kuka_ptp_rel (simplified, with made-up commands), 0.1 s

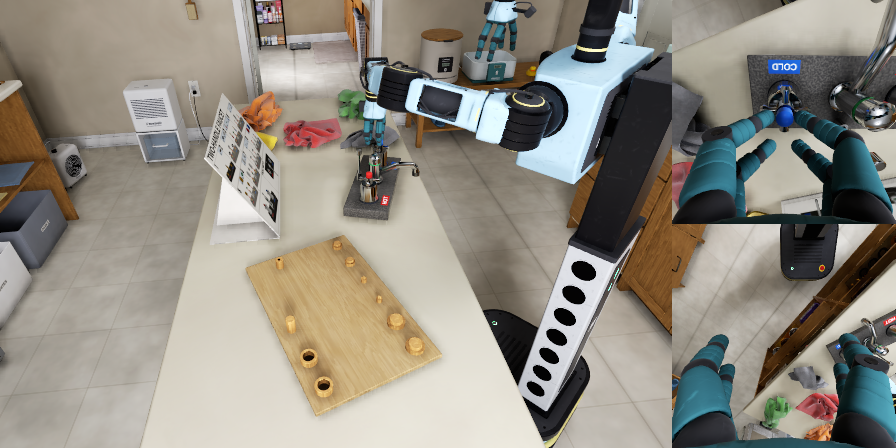R joints -21 133 52 115 -45 92 142, 363 -194 368, 0 0 -100, 0 100 0, 112, tips 19 -66 131, 19 66 131, -19 66 131, -19 -66 131. L joints 95 15 -107 62 102 -79 -14, 577 92 123, 0 0 -100, -52 85 0, 20, tips 18 18 131, 19 -18 131, -19 -16 131, -19 16 131. Torso joints 730. Base. Camera -259 1073 767, 58 -55 -61, -71 -70 -4

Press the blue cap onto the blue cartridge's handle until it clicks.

L: PTP_REL {A1 0.36, A2 0.10, A3 0.25, A4 0.11, A5 0.11, A6 -0.46, A7 0.01}
L: GRIP(21.0)
